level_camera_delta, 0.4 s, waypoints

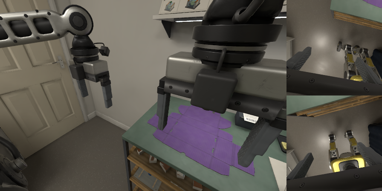R 87 146 133, 0 100 0, 84 0 -55, 110. L -154 189 331, 0 100 0, 84 0 -55, 110. Base. Head 33 29. Camera 535, 0 48 88, 100 0 0

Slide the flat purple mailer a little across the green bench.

R500500501500500500500 L500500501500500500500 B604500499
